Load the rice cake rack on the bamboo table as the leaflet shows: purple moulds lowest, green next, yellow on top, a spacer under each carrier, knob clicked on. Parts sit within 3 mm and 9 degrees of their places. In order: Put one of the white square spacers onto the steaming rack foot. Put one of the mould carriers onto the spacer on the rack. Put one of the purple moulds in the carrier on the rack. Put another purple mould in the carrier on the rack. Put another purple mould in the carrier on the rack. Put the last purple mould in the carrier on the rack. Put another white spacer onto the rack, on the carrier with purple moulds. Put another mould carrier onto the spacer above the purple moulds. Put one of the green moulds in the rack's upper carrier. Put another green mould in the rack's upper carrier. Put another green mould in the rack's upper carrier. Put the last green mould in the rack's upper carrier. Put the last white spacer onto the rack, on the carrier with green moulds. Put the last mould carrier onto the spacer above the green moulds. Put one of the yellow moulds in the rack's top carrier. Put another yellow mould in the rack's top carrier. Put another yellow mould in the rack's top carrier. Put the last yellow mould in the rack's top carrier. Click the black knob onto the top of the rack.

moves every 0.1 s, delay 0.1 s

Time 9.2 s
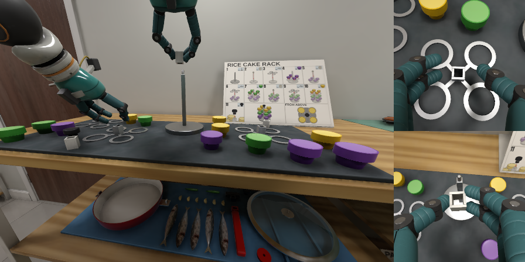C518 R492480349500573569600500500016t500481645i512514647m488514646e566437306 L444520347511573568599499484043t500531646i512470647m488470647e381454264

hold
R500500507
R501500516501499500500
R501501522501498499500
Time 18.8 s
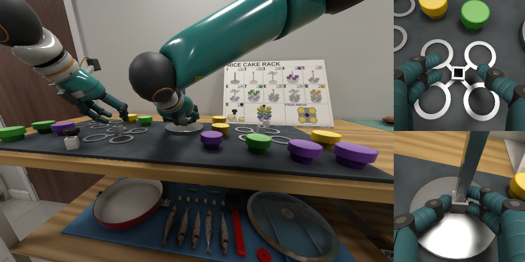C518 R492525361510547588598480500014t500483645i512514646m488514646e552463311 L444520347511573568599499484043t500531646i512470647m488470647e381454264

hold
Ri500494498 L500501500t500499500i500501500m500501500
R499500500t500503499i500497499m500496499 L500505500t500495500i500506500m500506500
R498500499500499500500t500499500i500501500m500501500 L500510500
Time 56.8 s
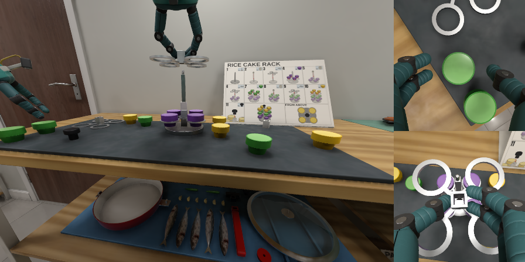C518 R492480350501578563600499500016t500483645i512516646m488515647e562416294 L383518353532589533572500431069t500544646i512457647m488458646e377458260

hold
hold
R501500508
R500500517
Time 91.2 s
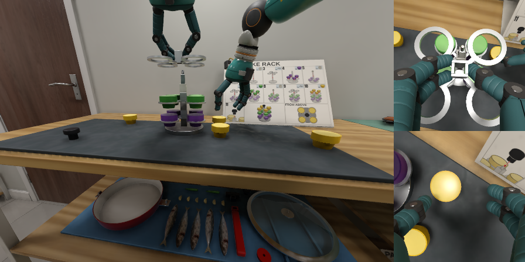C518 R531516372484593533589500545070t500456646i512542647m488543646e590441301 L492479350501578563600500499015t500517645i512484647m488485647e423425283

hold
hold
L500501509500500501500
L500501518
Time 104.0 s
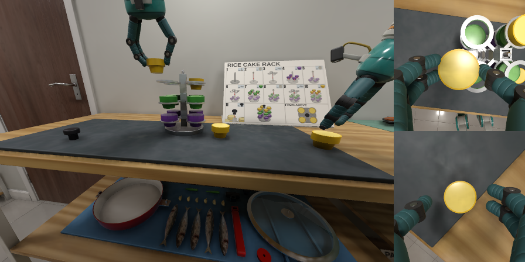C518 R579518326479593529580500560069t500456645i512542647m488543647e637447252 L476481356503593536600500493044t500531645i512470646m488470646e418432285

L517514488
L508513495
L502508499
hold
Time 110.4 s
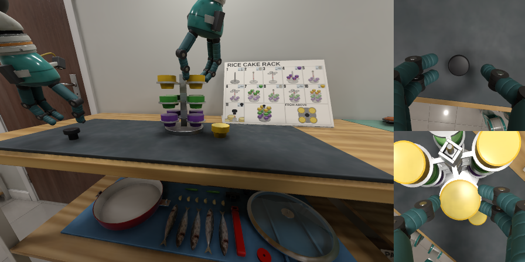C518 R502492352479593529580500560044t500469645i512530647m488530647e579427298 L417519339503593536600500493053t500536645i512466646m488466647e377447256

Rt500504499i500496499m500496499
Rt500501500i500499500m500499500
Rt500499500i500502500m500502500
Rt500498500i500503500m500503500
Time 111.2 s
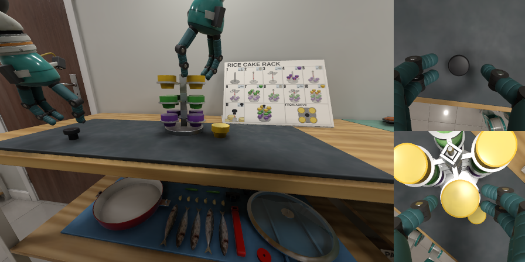C518 R502490351479593529580500559057t500462646i512537647m488537647e579426298 L417519339503593536600500493053t500536645i512466646m488466647e377447256

R517490492
R524499489
R527514489e524501491
R525528490
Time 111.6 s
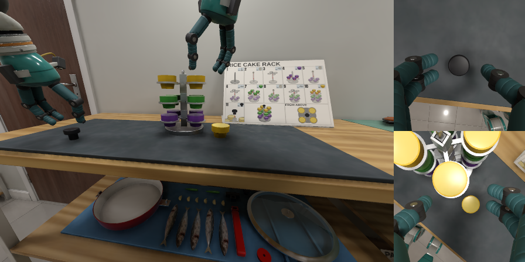C518 R510487347478593529580500560069t500456646i512543647m488543647e587425295 L417519339503593536600500493053t500536645i512466646m488466647e377447256

R520540493
R515546496
R510547498
R506544499e500512507
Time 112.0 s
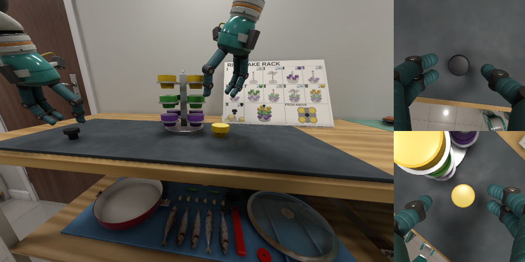C518 R519505345478593529580500560070t500456646i512543647m488543647e595429294 L417519339503593536600500493053t500536645i512466646m488466647e377447256

R503533500e497508506
R501521501e497509506
R501511500e499505503
hold
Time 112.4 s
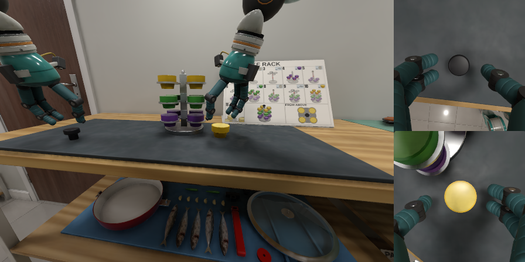C518 R520518345479593529580500560070t500456646i512543647m488543647e594434297 L417519339503593536600500493053t500536645i512466646m488466647e377447256

hold
hold
R500505500t500505500i500495500m500495500
R500511500
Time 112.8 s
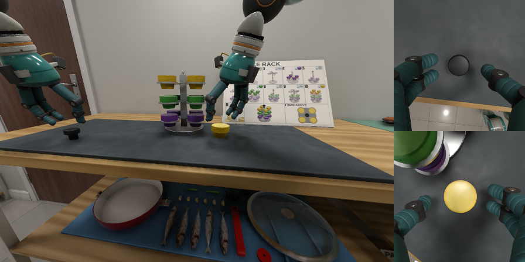C518 R520518345478593529580500560069t500456646i512543647m488543647e594434297 L417519339503593536600500493053t500536645i512466646m488466647e377447256

R500515500t500505500m500495500
R499515500t500505500i500495500m500495500
R500512500t500505500i500495500m500495500
R500508500t500505500i500495500m500495500
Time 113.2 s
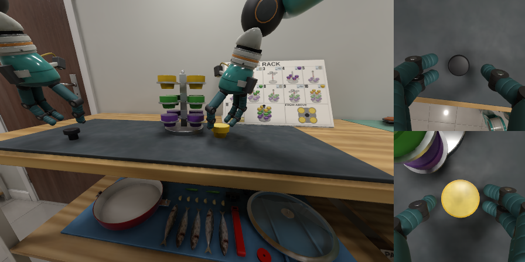C518 R520525345479593529580500560057t500463646i512537647m488537647e593437299 L417519339503593536600500493053t500536645i512466646m488466647e377447256

R500504500t500505500i500495500m500495500
Rt500505500i500495500m500495500
Rt500505500i500494500m500495500
Rt500501500i500498500m500495500
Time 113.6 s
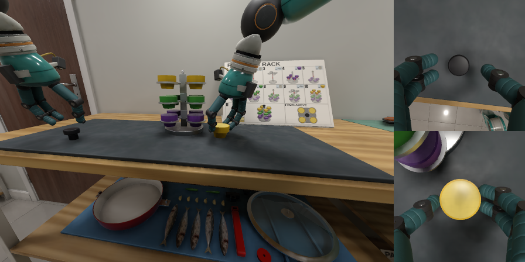C518 R520526345479593529580500560046t500468646i512531647m488531647e593438299 L417519339503593536600500493053t500536645i512466646m488466647e377447256

Rt500503499i500498499m500498499
Rt500507498i500495499m500496499
Rt500511497i500493498m500494498
R500498500
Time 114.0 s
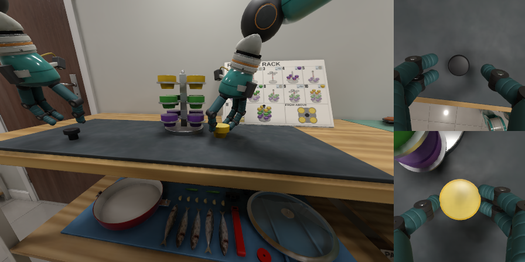C518 R520526345479593529580500560045t500469645i512531647m488531647e593438299 L417519339503593536600500493053t500536645i512466646m488466647e377447256

R500491500500499499500m500493499
R500480502i500493499
R501466506500497500500
R503455510500495500500
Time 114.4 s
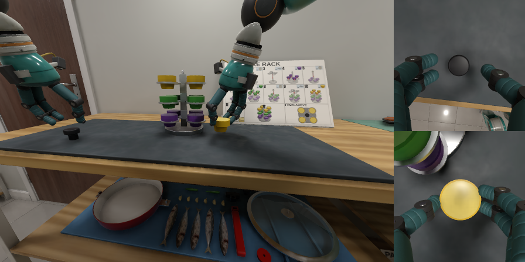C518 R520520345479593529579499561044t500469645i512531647m488530647e593436298 L417519339503593536600500493053t500536645i512466646m488466647e377447256

R505451516500494500500e505486490
R505453521499493500500
R498455526499493500500
R490456528500494500500
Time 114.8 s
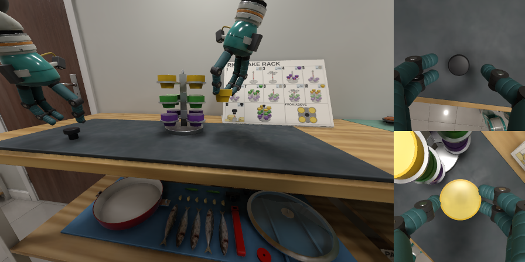C518 R522499353476594526573500568044t500469645i512531647m488530647e596431295 L417519339503593536600500493053t500536645i512466646m488466647e377447256

R481460527500494500500
R474462526501494500500
R466469523501494500500
R459477520500494500500
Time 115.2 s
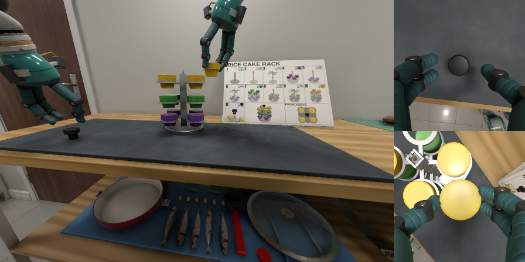C518 R512482365473593524567500575044t500469645i512531647m488530647e585430299 L417519339503593536600500493053t500536645i512466646m488466647e377447256

R453489516500494500500e446503511
R450500511501494500500
R454511507501494500500
R462521505501495500500
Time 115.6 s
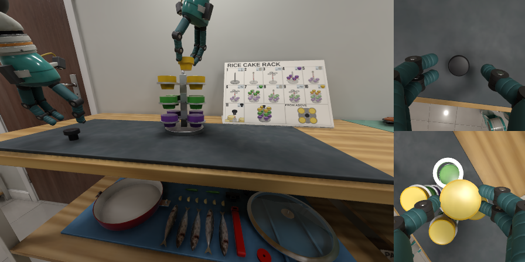C518 R492479370471594521559500581044t500469645i512531647m488530647e562432303 L417519339503593536600500493053t500536645i512466646m488466647e377447256

R475521505501496500500
R488517503
R496510502
hold
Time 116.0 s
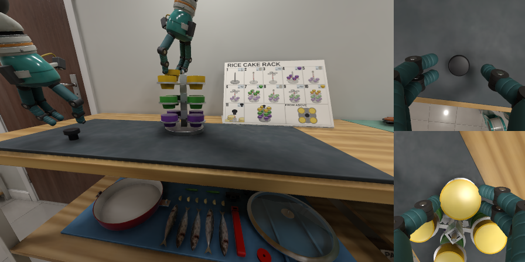C518 R483487372471594520555500583044t500469645i512531647m488530647e550439305 L417519339503593536600500493053t500536645i512466646m488466647e377447256

hold
hold
R500505499
R500509499
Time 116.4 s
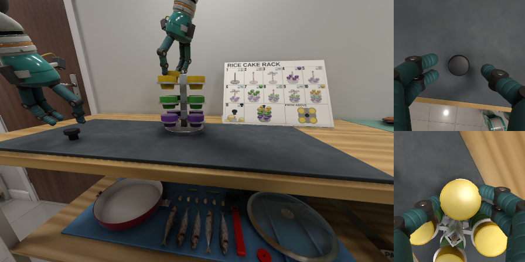C518 R482488372471593520555500583044t500469645i512531647m488530647e550439306 L417519339503593536600500493053t500536645i512466646m488466647e377447256

R501510499
R500509499
R500506500
R500503500
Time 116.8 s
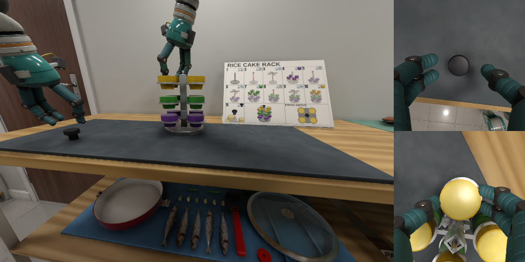C518 R482492371471594520555500583044t500469645i512531647m488530647e552441306 L417519339503593536600500493053t500536645i512466646m488466647e377447256

R500501500
hold
hold
Rt500504499i500496499m500496499 L500505500t500495500i500505500m500505500
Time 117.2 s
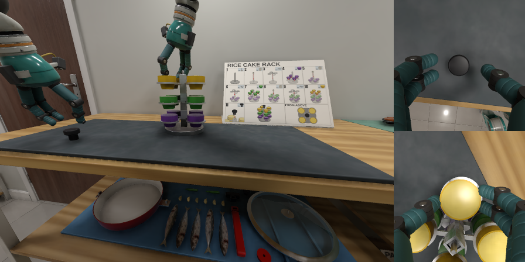C518 R482493371471594520555500583044t500469645i512531647m488530647e552441306 L417519339503593536600500493053t500536645i512466646m488466647e377447256

Rt500501500i500499500m500499500 L500511500
Rt500499500i500502500m500502500 L500515500t500495500i500505500m500505500
Rt500498500i500503500m500503500 L500516500t500495500i500505500m500505500
R500496500t500496500i500504500m500504500 L500513500t500495500i500505500m500505500
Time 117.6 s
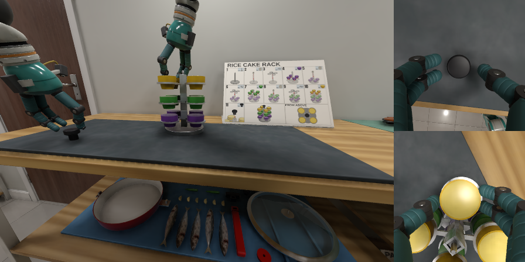C518 R482493371471594520555500583047t500468645i512532647m488532647e552441306 L418524339503593536600500493044t500531645i512470647m488470647e377448257

R501491499t500492500i500507500m500508500 L500508499t500495500i500505500m500505500
R506483495501499502500t500491500i500507500m500508500 L500503500t500495500i500505500m500505500
R513476491503500504500 L500501500t500495500i500505500m500505500
R523473485505500508500t500497500 Lt500495500i500505500m500505500
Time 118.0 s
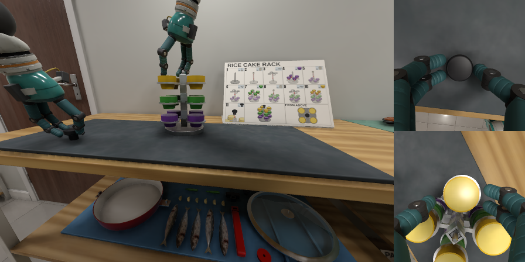C518 R484487370469593521555500584062t500460645i512539647m488539647e554439306 L417527339503593536600500493032t500525645i512476647m488476647e378450257

R530473478507500511500e564477486 Lt500495500i500505500m500505500
R536475474507500512500 Lt500501500i500501500m500505500
R537477471507500512500 Lt500497499i500503499m500502499
R537480471507499512500 Lt500492497i500506498m500505498
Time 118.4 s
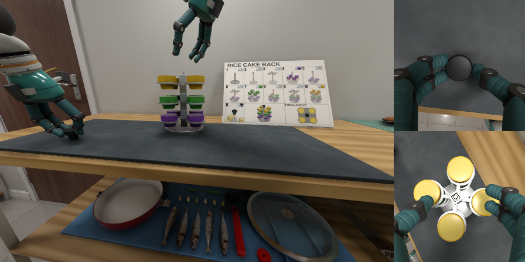C518 R497475361455584531555499583065t500458645i512540647m488541647e580430300 L417527339503593536600500493027t500524646i512479647m488480647e377450257

R539481471508499512500 L500499500t500489497i500507498m500505498
R538484471508500512500 L502492500t500490497m500506498
R536485472507500512500 L506482501t500490497i500507498m500507498
R527489479504499508500 L517471503i500508498
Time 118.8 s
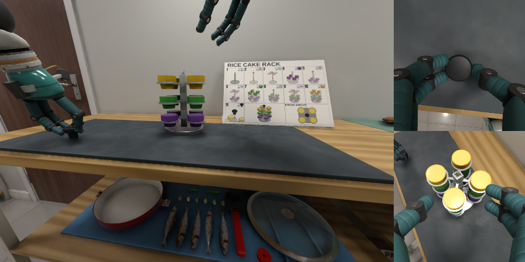C518 R513467348441569541556499583065t500458645i512540647m488541647e608430286 L418525339503593536600500493025t500522645i512479647m488480647e377450257

R518493487502499504500 L529464505t500490497
R508497494501499502500 L537462506e515483514
Re502498496 L540464506m500508498e519482517
R500500500 L542464506t500489496e522482519
